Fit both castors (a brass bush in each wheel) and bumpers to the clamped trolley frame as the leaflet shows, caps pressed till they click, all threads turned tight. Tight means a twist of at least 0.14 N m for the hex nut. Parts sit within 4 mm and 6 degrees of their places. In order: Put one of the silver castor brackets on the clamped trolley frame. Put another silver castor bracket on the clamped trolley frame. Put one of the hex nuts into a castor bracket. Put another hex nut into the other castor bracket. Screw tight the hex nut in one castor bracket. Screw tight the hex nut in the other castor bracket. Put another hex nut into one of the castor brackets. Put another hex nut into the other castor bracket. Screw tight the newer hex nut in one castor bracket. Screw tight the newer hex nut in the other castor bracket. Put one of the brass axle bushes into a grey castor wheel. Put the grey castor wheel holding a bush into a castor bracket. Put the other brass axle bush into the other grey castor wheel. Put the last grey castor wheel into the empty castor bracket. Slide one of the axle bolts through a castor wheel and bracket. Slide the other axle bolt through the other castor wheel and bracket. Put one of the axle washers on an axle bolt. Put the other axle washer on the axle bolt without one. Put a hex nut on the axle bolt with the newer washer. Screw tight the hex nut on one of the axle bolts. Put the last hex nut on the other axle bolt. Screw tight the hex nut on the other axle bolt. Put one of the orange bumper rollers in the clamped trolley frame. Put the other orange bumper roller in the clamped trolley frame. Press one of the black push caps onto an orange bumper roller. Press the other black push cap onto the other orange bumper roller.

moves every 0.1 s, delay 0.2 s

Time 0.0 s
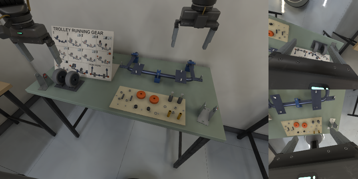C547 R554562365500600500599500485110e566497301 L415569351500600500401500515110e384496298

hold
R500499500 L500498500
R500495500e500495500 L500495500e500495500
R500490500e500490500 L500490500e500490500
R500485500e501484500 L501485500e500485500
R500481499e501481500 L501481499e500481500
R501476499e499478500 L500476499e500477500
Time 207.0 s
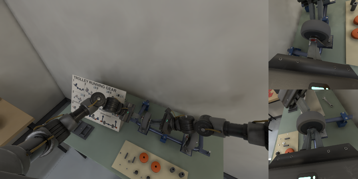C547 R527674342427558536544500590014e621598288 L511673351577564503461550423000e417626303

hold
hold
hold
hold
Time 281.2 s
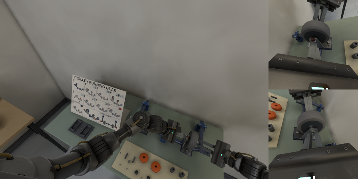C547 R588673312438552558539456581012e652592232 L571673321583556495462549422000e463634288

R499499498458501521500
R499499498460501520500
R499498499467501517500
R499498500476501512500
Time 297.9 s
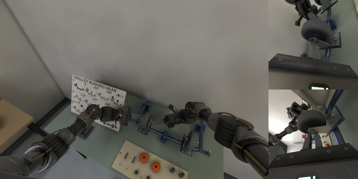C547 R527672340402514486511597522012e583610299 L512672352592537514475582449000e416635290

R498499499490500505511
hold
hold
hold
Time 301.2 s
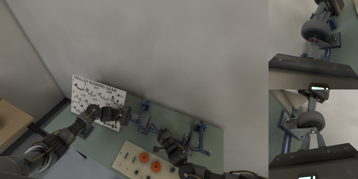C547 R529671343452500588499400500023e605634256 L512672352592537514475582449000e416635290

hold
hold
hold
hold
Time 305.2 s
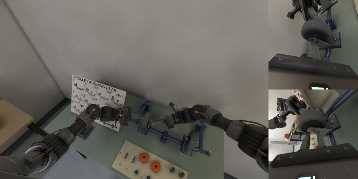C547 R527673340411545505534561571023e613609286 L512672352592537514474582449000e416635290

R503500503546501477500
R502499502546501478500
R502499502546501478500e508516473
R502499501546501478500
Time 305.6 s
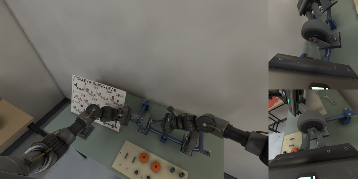C547 R528673342427557538544496590023e622610276 L512672352592537514474582449000e416635290

R502499502546501478500
R502499501546501477500
R501498501546501477500e477533475
R502498501546502478500
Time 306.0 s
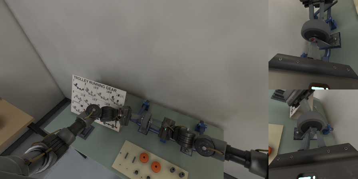C547 R528672342443542570533433567023e620620265 L512672352592537514474582449000e416635290

R501498501546501478500
R501498500540501481500
R501497500532501485500
R501498499519501492500
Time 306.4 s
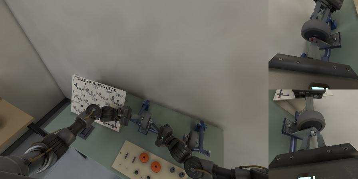C547 R529671343451511586508402517023e610631258 L512672352592537514474582449000e416635290

hold
hold
hold
R500500500500500500500
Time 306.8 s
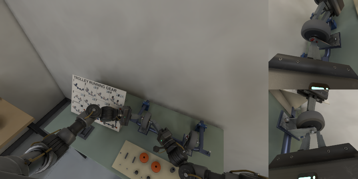C547 R529671343452500588501400500023e605634257 L512672352592537514475582449000e416635290

R500500500500500500477
hold
hold
hold
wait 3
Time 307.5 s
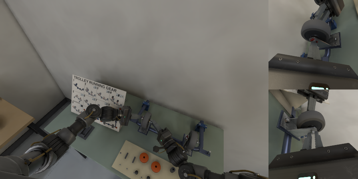C547 R529671343452500588501400500012e605634257 L512672352592537514475582449000e416635290

R500500500492500504500
R500501500482500508500e515489506
R500502500470500514500
R500503500461499519500
R499503499456499522500
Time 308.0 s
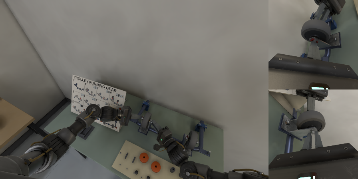C547 R529672343452514586511403522012e610631259 L512672352592537514475582449000e416635290

R499502499454499523500e528467524
R498502498454500523500
R498501498454500522500
R498501497454499522500e508470531
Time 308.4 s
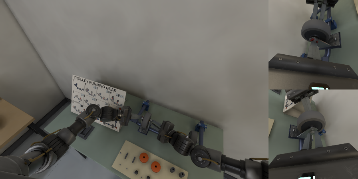C547 R528673342442545568536439571012e621619266 L512672352592537514475582449000e416635290

R498500497453499523500
R498500497453499523500
R498499497453500523500
R498499497454500523500
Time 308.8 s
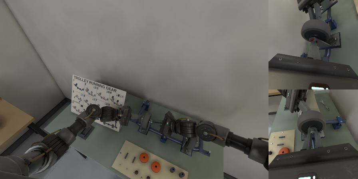C547 R528673341426557535545503589012e622610277 L512672352592537514475582449000e416635290

R498499497454500523500
R499499497454500523500
R498498497454500523500
R498498498454500523500e443498535
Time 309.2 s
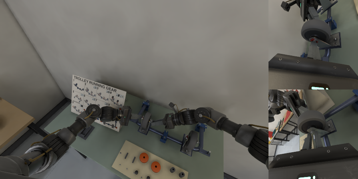C547 R527673340410543502533567567012e612609287 L512672352592537514474582449000e416635290

R499497499455501522500e437503527
R500497500462500519500e438512514
R500498500471500515500
R500499499483500509500
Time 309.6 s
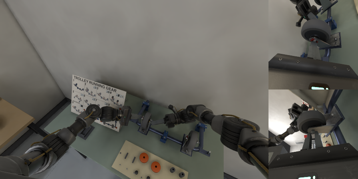C547 R527672340402510486508598515012e589611297 L512672352592537514475582449000e417635290

R500499499493500504511
hold
R500500499
hold
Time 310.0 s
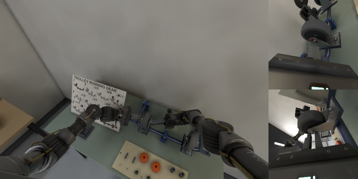C547 R527671340401500485500600500022e578615296 L512673352592537514475582449000e416635290

R500500499501500500500
R500501501509500496500
R500502501518501491500
R501502500530500485500
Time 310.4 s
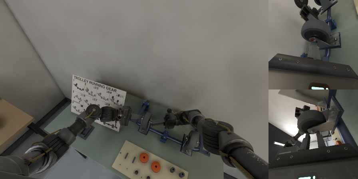C547 R527672340401502485502600504023e580614297 L512672352592537514475582449000e417635290

R502502498538499481500
R503501499544498478500
R504501501545499477500e562495468
R503500503547500476500e553495469
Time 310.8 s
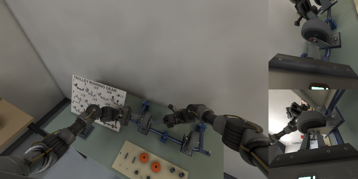C547 R527673340405530492523585547023e602609292 L512673352592537514474582449000e416635290

R502499503546501477500
R502500503546501478500
R502500503546501478500
R502500502546500478500e515508476
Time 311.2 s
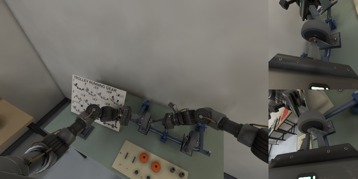C547 R527673341419555520542531585023e619608282 L512672352592537514475582449000e416635290

R502499501546500478500
R502499502546501478500
R502499502546501478500
R502499502546501478500e485532472
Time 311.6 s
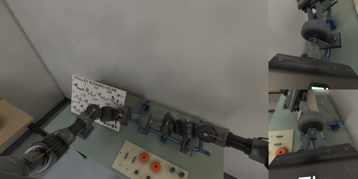C547 R528673342435553555541463584023e623613272 L512672352592537514475582449000e416635290

R502498501546501477500
R502498501547501477500
R501498501546501478500
R501498500541501481500
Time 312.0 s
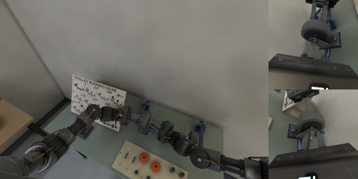C547 R528672343448529581521413544023e616625262 L512672352592537514474582449000e416635290

R501498499533501485500e472519494
R501498499520501491500
R500498500509500496500
hold
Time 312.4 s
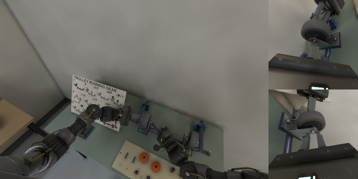C547 R529671343452501588501400502023e606633259 L512672352592537514475582449000e417635290

R500500499501500500500
hold
hold
hold
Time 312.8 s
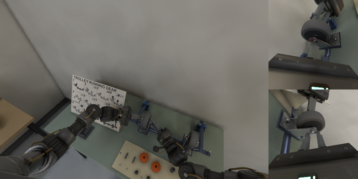C547 R529671343452500588500400499023e605633259 L512672352592537514475582449000e416635290

R500500500500500500477
hold
hold
hold
hold
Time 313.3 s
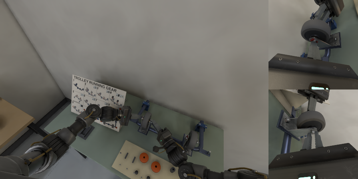C547 R528671343452500588500400499012e605633259 L512672352592537514475582449000e416635290

hold
R501500500496500502500
R500501500487500507500
R500501500476500512500
R500502500465500517500
R499502499458499520500
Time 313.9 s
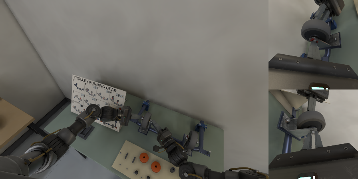C547 R528671343452506587506401510012e609631259 L512672352592537514475582449000e416635290

R499502499455499522500e530467521
R499502498455499523500
R499502498455500523500
R498501497454500522500e512468530
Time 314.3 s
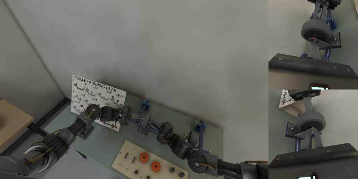C547 R528673343445539574530426560012e620620266 L511672352592537514474582449000e416635290

R498500497454499522500
R499500498454499523500
R498500497454499523500
R498499497454500523500
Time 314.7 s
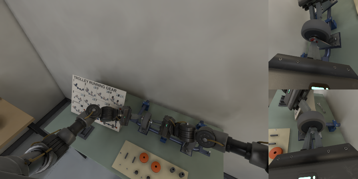C547 R528673342430557544544485589012e623610276 L512672352592537514475582449000e416635290

R499499497453500523500
R499499497454500523500
R499499497454499523500
R499498497455500522500e448500533
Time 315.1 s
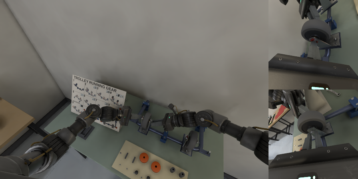C547 R527673341413549509538552576012e614609286 L512672352592537514475582449000e416635290

R499498498455501522500e439502531
R499498500459501520500e436508521
R500497500466500517500
R500498500476499512500e448520497
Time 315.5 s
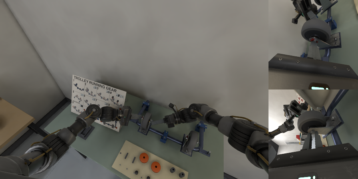C547 R527672340402518488514595529012e591610297 L512673351592537514474582449000e416635290

R500499499486500508500
R500500498495500504511
R500500499
R500500499501500500500
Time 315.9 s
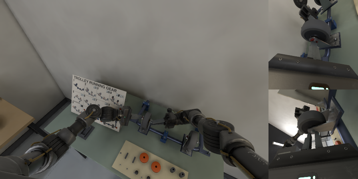C547 R527671340401500485500600499012e578616296 L512673352592537514475582449000e417635290

hold
R500500500503500499500
R500501501512501495500
R500502501522501489500
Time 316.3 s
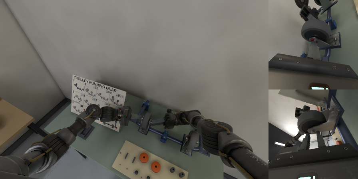C547 R527671340401500485500600499023e578615296 L512673352592537514475582449000e417635290

R502502499533500483500
R502503498540498480500
R503501500545498477500
R503501502546500477500
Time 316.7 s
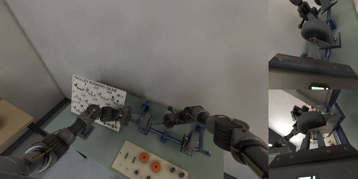C547 R526673340403520489515594531023e599609294 L512673351592537514475582449000e417635290

R503500503547501477500
R503500502546501477500
R502499503546500477500e529498476
R502500503546500478500
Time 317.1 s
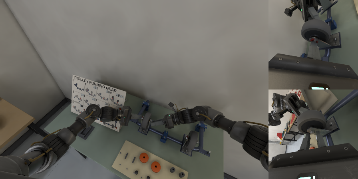C547 R527673341414549510538551578023e617608283 L512672352592537514475582449000e416635290

R502500503546500478500
R502500501545501478500
R502499501546501478500e499523473
R502498501546501478500
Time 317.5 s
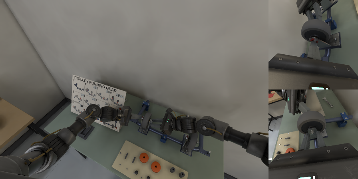C547 R528673342430557544543484589023e623612274 L512672352592537514475582449000e416635290

R502498502546501478500
R501498502546501478500
R502499501547501478500
R502498501545501479500e467530484
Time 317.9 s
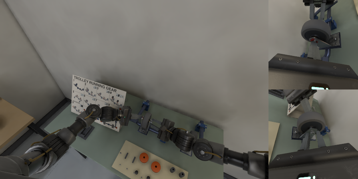C547 R528672343445539574529425560023e618623264 L512673352592537514474582449000e416635290

R501498499539501481500
R500497500530501486500
R500499499517500492500
hold
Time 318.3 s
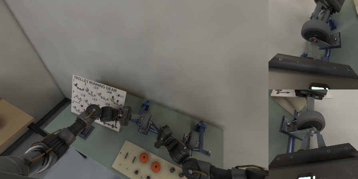C547 R529671343452507587504401510023e607632259 L512672352592537514474582449000e417635290

hold
hold
R500500500500501501477
hold
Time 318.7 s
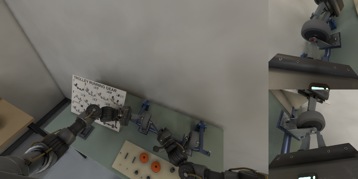C547 R529671343452500588500400500023e605633259 L512672352592537514475582449000e416635290

hold
hold
R500499499498500501500
R500500499490500505500
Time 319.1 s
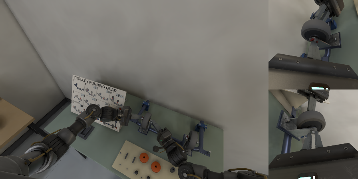C547 R528671343452500588500400500012e605634258 L512672352592537514475582449000e417635290

R499501499480500511500
R499502499468499517500e526481509
R499502499460499521500
R499502499455499522500
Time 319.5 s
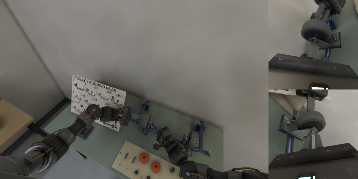C547 R528672343452515586513404524012e610630259 L512672352592537514475582449000e416635290

R498501498455499523500e528466524
R498501498454499523500
R498501498455499523500
R498500497455499523500
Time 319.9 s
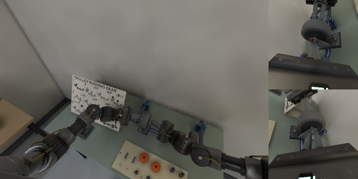C547 R528673342442546567537443573012e621618268 L511672352592537514475582449000e416635290

R498499497454499524500
R498499497453499524500e492483528
R498499497454499523500
R498498497454499523500
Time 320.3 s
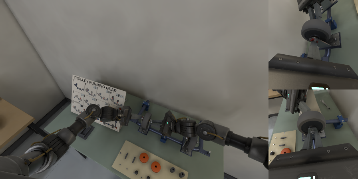C547 R527673341424557533545508589012e622609278 L512672352592537514475582449000e416635290

R498498497454500523500
R498498497454500523500
R498498497455500523500
R498497498455500523500e439502532
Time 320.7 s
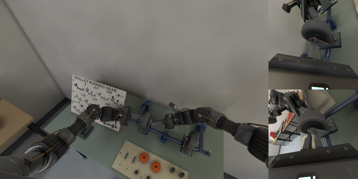C547 R527673340409541501532570564012e611609288 L512672352592537514474582449000e416635290

R499497499456500522500e433507525
R499497500464500518500
R500497500473500514500
R500498499486500508500
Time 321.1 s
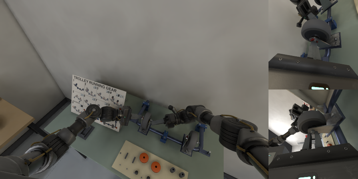C547 R527671340401508486506599513012e587611297 L512672351592537514474582449000e417635290

R500499499495500504511
hold
hold
hold
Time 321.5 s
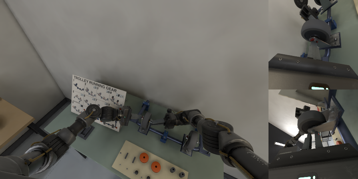C547 R527671340401499485499600500023e578615296 L512672352592537514474582449000e416635290

R500501500503500499500
R500502501511500495500
R500502501520501490500
R500502500529501485500e548482501
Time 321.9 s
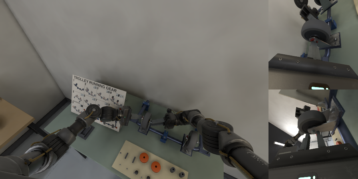C547 R527671340401502486501600505023e580614297 L512672352592537514475582449000e417635290

R501502497534499482500
R503501498539498480500
R504501500542499479500
R504501503545500478500
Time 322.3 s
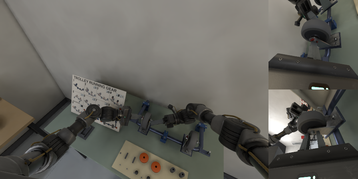C547 R526673340404528492522586546023e600611293 L512673351592537514475582449000e416635290

R503500503546501477500
R503500504546501477500
R502500503545501478500
R502499502546501478500
